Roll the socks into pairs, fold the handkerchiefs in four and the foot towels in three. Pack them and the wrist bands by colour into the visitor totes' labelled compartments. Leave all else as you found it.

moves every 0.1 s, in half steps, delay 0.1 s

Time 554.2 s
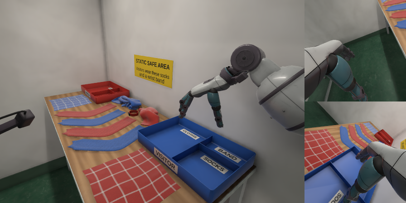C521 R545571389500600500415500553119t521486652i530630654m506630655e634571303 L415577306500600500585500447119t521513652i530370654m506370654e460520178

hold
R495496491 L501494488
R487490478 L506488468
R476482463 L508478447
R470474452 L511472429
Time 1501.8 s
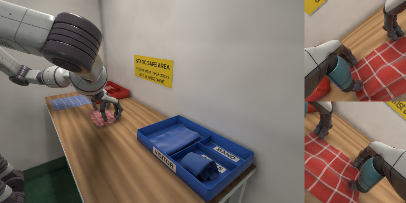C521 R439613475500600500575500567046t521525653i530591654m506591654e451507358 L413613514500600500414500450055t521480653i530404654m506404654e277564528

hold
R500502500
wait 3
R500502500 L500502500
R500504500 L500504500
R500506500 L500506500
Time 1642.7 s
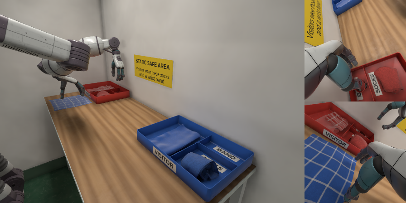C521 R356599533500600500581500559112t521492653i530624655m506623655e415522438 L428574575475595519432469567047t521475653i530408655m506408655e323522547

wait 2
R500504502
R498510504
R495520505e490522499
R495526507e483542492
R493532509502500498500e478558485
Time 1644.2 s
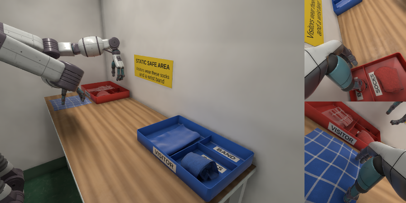C521 R354612537501600501581499559112t521492653i530624655m506623655e404544432 L428574575475595519432469567047t521476653i530408655m506408655e323522547

hold
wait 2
R500502500
R500504500
hold
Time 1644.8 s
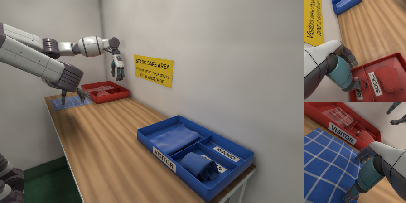C521 R354612537501600501581499559112t521492653i530624655m506623655e404544432 L428574575475595519432469567047t521475653i530408655m506408655e323522547

R500504500
R500504500
R500506500
R500504500
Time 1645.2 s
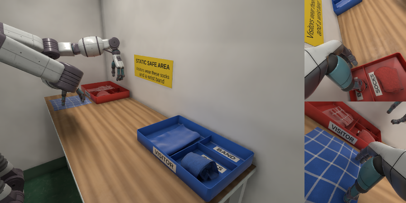C521 R354613537501600501581499559112t521492653i530624655m506623655e404545431 L428574575475595519432469567047t521475653i530408655m506408655e323522547

R500504500
R500504500
R500506500
hold
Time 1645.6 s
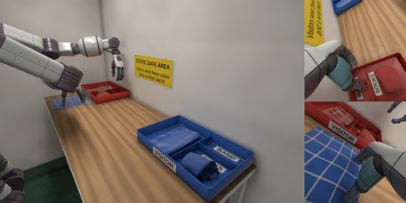C521 R354614537501600501581499559112t521492653i530624655m506623655e404545431 L428574575475595519432469567047t521475653i530408655m506408655e323522547

R500504500
hold
hold
hold
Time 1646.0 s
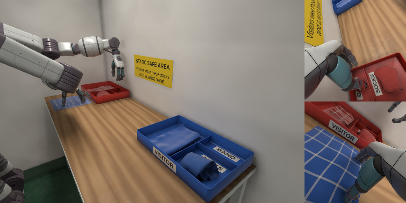C521 R354614537501600501581499559112t521492653i530624655m506623655e404545431 L428574575475595519432469567047t521475653i530408655m506408655e323522547

hold
R500502500
R500504500
R500506500
hold
R498504500
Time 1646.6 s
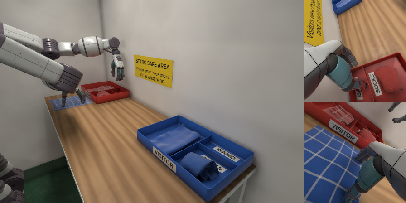C521 R354615537501600501581498559112t521492653i530624655m506623655e404546431 L428574575475595519432469567047t521476653i530408655m506408655e323522547

R500506500m500501500
R500504500
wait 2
R500504500500500500500m501500500
hold
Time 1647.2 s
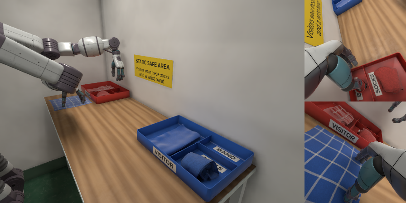C521 R354615537502600501581498559112t521492653i530624655m506624655e403546431 L428574575475595519432469567047t521475653i530408655m506408655e323522547

Rt501501500
hold
hold
R502504498
R504504497
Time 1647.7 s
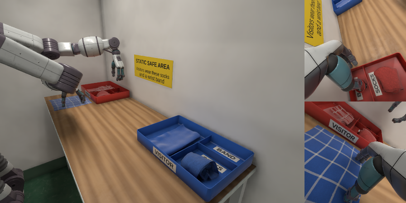C521 R354615537502600501581498559112t521492653i530624655m506624654e403546431 L428574575475595519432469567047t521475653i530408655m506408655e323522547

R507504491
R512504485
R515504480
R519504476
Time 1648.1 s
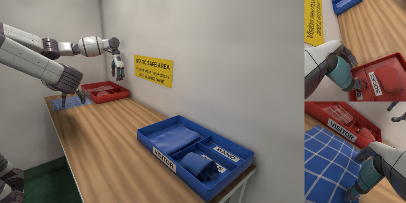C521 R355615534501600501581498559112t522492653i530624655m506624654e405546429 L428574575475595519432469567047t521475653i530408655m506408655e323522547

R523504473m499500500
R524504471
R524504469t499501500
R522506468
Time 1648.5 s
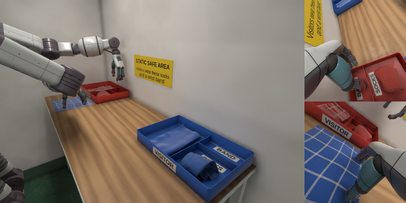C521 R360615529501600501581498559112t522492653i530624655m506625654e410547423 L428574575475595519432469567047t521475653i530408655m506408655e323522547

R524506469m500499500
R524504471
R526504469
R524504471t498501501
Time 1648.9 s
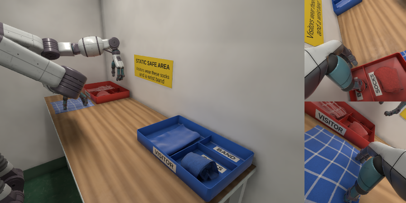C521 R364615522501600501581498559112t522492653i530624655m506624654e414547416 L428574575475595519432469567047t521475653i530408655m506408655e323522547

R524504471
R524504471
R526504469
R524504469
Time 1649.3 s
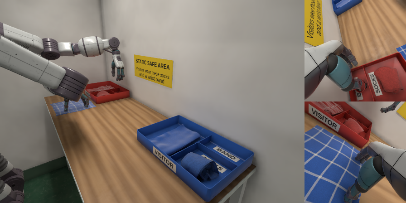C521 R369615516501600501581498559112t521492653i530624655m506624654e418547410 L428574575475595519432469567047t521476653i530408655m506408655e323522547

R524504469
R524504471
R524504471t500501500m499500501
R524504471
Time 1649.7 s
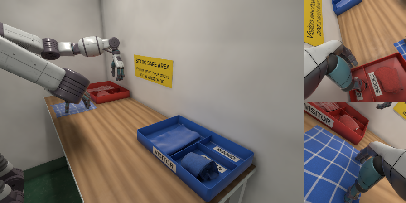C521 R373615510501600501581498559112t521492653i530624655m506624654e421547403 L428574575475595519432469567047t521475653i530408655m506408655e323522547

R524504469t500501500
R524504469
R524504469m500499500
R524504471
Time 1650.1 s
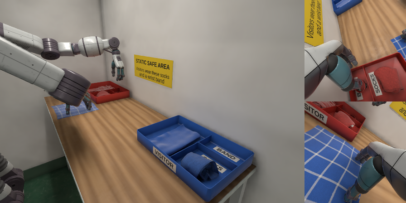C521 R377615504502600501581498559112t521492653i530624655m505625655e425546396 L428574575475595519432469567047t521475653i530408655m506408655e323522547

R524504471
R524504471m500499500
R521504472
R514504482
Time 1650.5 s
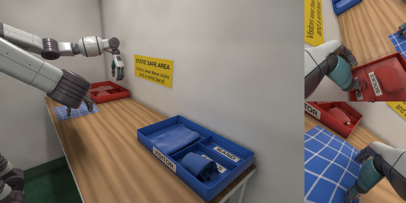C521 R382615498502600501581498559111t521492653i530624655m506624655e427545389 L428574575475595519432469567047t521476653i530408655m506408655e323522547

hold
hold
hold
R505504493
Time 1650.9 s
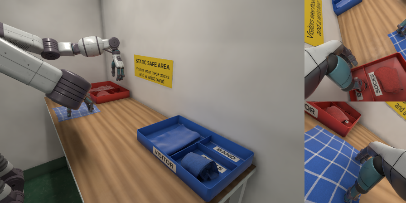C521 R383615498502600501581498559111t521492653i530624655m505623654e428545388 L428574575475595519432469567047t521475653i530408655m506408655e323522547

R514504482m501500500
R521504472
R524504469
R522504468
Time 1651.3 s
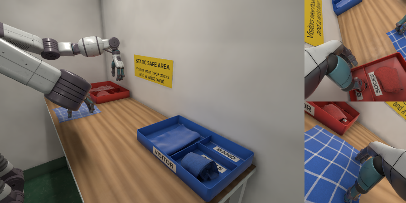C521 R386615493501600501581498559111t521492653i530624655m507624654e430544383 L428574575475595519432469567047t521476653i530408655m506408655e323522547

R524506469m499501500
R524506469
R524504469
R522504468
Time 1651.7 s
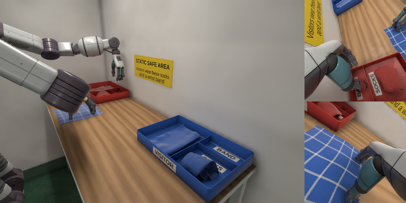C521 R390615487501600501581498559112t521492653i530624655m506625654e432543375 L428574575475595519432469567047t521476653i530408655m506408655e323522547

R524506469
R524504469
R524504469m500499501
R522504470
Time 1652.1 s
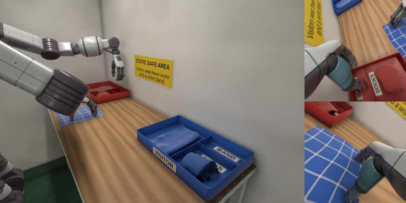C521 R395615481501600501581498559112t522492653i530624655m506625654e433541367 L428574575475595519432469567047t521475653i530408655m506408655e323522547

R524504469
R524506469
R524504469m499499500
R524504471
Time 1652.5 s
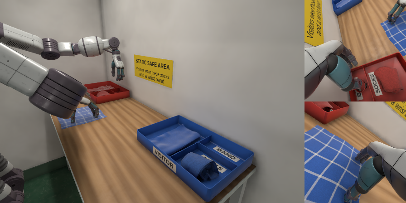C521 R399615475502600501581498559112t521492653i530624655m506624655e435540360 L428574575475595519432469567047t521476653i530408655m506408655e323522547

R527504473
R531504476
R535504478t499500500
R539504481
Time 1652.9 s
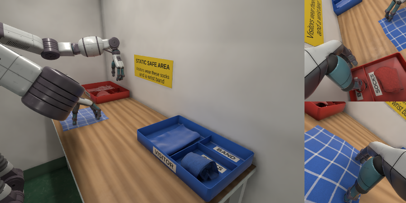C521 R405615470502600501581498559112t521492653i530624655m505624655e436537353 L428574575475595519432469567047t521475653i530408655m506408655e323522547

R540504483
R542502485t500501500
R544502489
R545504491t500501500
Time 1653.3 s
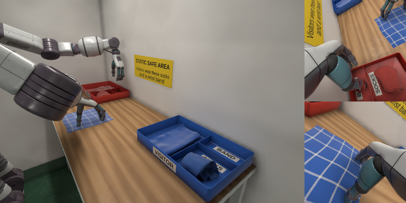C521 R413615467502600501581498559112t521492653i530624655m505624655e437534347 L428574575475595519432469567047t521475653i530408655m506408655e323522547

R543504493
R539504493m501500500
R535504494
R531504494
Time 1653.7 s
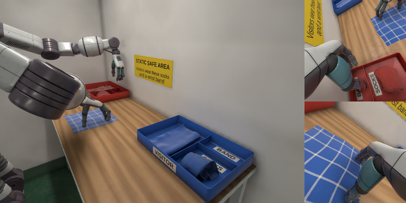C521 R421615466502600501581498559112t521492653i530624655m506623654e437531344 L428574575475595519432469567047t521475653i530408655m506408655e323522547

R525504495t500501501m500501500
R516504498
Rt500502501m499501500
hold
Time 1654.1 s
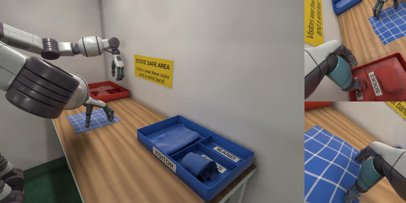C521 R424615465501600501581498559113t521491653i530624655m506624654e438530342 L428574575475595519432469567047t521476653i530408655m506408655e323522547

hold
R500500500t500501500m500499500 L502492500
R502494498t500504501i500497501m500498500
R502490498t500507501i500494501m500496500
R502486496t500499499i500501499m500501500
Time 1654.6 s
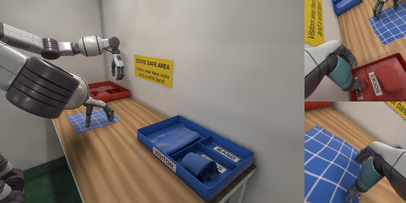C521 R424614465501600501581498559108t521494654i530622655m506623654e438530342 L428572575475595519432469567047t521475653i530408655m506408655e323521547

R500486498500498500500t500497499i500503499
R502490500
R500496500t500498500
hold
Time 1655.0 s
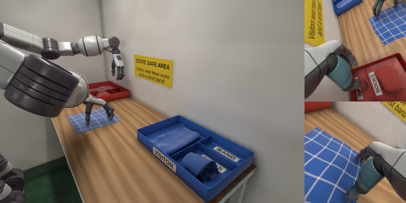C521 R424612465501600501580498560111t521492653i530624655m506624654e438529341 L428572575475595519432469567047t521476653i530408655m506408655e323521547

hold
Rt500502500i500498500m500498500 L495496489500494496500t500499500i500502500m500502500
R502498500t500505500i500494500m500494500 L489498476500488496500
R500496498t500508500i500492500m500491500 L482506464499482494500i500501500
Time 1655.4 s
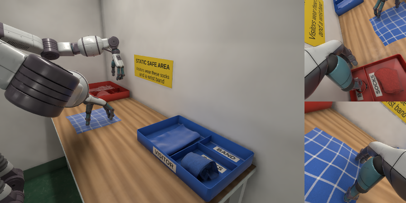C521 R424612465501600501580498560106t521494654i530621655m506621654e438529341 L427572573476595519429470564045t521475653i530410655m506409655e320523548

R500496498t500509500i500490500m500490500 L479510457499478494500
R500496498t500510500i500490500m500490500 L478512451497474494500
R500494500t500510500i500490500m500490500 L476512449497474494500
Rt500510500i500490500m500489500 L476514447497474492500
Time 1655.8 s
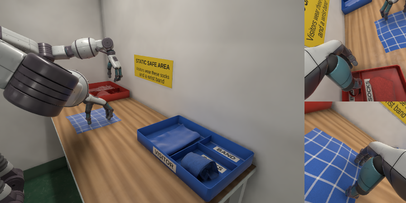C521 R425611464501600501580498560081t521507654i530608655m506608654e438528341 L423574563478597514418474551045t521475653i530410655m506410655e308531549

R500496498498498500500t500510500i500490500m500489500 L474514447497474492500
R500496498t500509500i500489500m500489500 L474514447497474492500
R500494498t500509500i500489500m500489500 L476512447497474494500
Rt500509500i500495500m500495500 L476514447497474494500
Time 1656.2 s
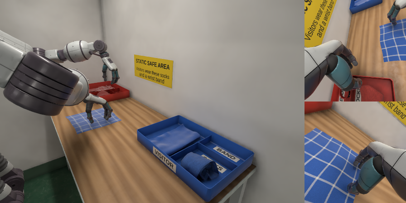C521 R425610464502600500580499560055t521518654i530594655m506594654e439527341 L418577552481598508408479534045t521475653i530410655m506410655e296539548

R500496498t500502500i500499500m499500500 L476514447497474494500
R500496498t500505499i500494499m500497499 L474514447497474492500
R500496498500498500500t500500499i500498500m500498500 L476514449497474492500
R500498498t500503500i500499500 L476516449499474494500
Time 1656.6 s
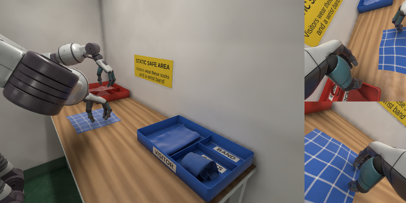C521 R425609464502600500579498561045t521524653i530589654m506591654e439527340 L413580540486599503402485516045t521475653i530410655m506410655e285545546

Rt500509499i500496499m500498500 L478518449499474494500
R502498498t500500501i500501500m500499500 L480520451501474494500
R502496498t500499500 L479524455501472494500
Rm500501500 L479526455501474494500
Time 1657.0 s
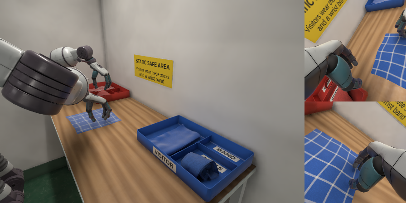C521 R425608463501600500579499561043t521526653i530590654m506589654e439526339 L408584530490599501401490496045t521475653i530410655m506410655e278551542

R500496498 L479526453501474494500e472526479
R500496498500498502500 L481524453501474494500
L481524455503474494500
R500498498 L479526453502474496500
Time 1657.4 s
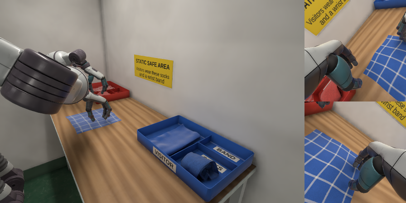C521 R425607463501600500579499562044t521526653i530590654m506590654e439526339 L404589521494600500403494477045t521475653i530410655m506410655e272557537

R500498498 L479524453502474496500
L481524455501474494500
R500500498500498500500 L481526455501474494500
R500502496 L479530457503474494500
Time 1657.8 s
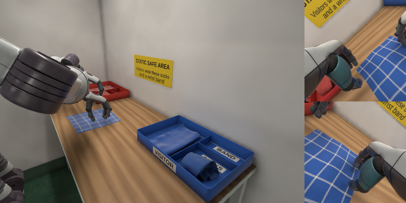C521 R425607463501600500578499562044t521526653i530590654m506590654e439525338 L400594511498600499409498459045t521475653i530410655m506410655e268565529

L481534459502478496500
R500502498 L484540464502482498500
R500502498 L487540472502488498500
R500504498500498500500 L488536480500492498500
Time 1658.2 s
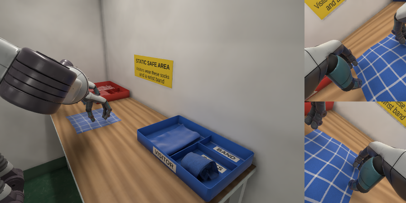C521 R425607462501600500578499562044t521526653i530590654m506590654e439525338 L397602504501600501415501447045t521475653i530410655m506410655e265572521

L491528489
L495518493500498500500
hold
hold
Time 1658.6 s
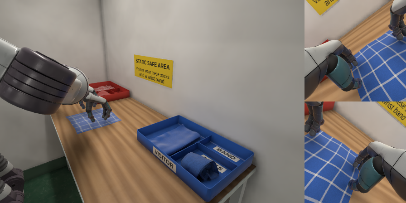C521 R425608462501600500578499563044t521526653i530590654m506590654e439525337 L396606502501600501417501445045t521475653i530410655m506410655e263574518

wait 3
L502496502
L502494502
L502494502
L500498500
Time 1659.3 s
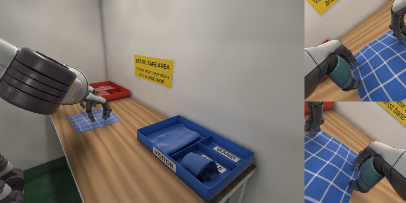C521 R425608462501600500578499563044t521526653i530590654m506590654e439525337 L396605503501600500417501445045t521475653i530410655m506410655e263573519

hold
hold
R500504500 L498506500
R500510500 L498512500
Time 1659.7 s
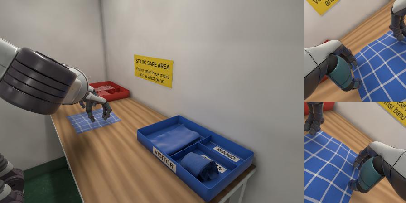C521 R425608462501600500578499563044t521526653i530590654m506590654e439525337 L396605503501600501417501445045t521475653i530410655m506410655e263573519

R500516500e501502506 L496520498e494500499
R500518502 L494526497500498500500e494502499
R500518502500498498500 L492528497e493504495
R498518500 L494528497e491504491
